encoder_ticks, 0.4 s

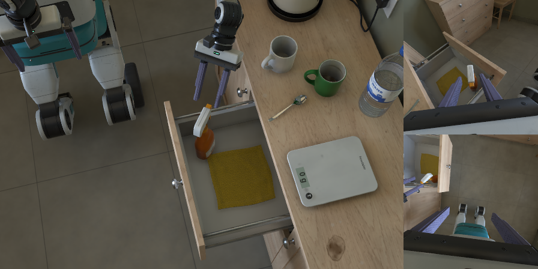R joints 155 -12 -126 46 -14 109 -131, 370 48 789, 0 0 -100, 0 -100 0, 128. L joints 59 108 -61 114 121 -49 -41, 428 423 499, 55 -38 -74, -61 -79 -5, 54. Torso joints 178. Camera 1105 272 1882, -38 7 -92, 24 97 -2
3815,1908,615,2566,1892,3293,561,128,2719,3278,1354,3343,3429,1487,1584,54,178

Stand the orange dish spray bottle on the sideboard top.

3815,1907,615,2565,1891,3294,561,128,2691,3217,1355,3332,3375,1519,1614,54,178
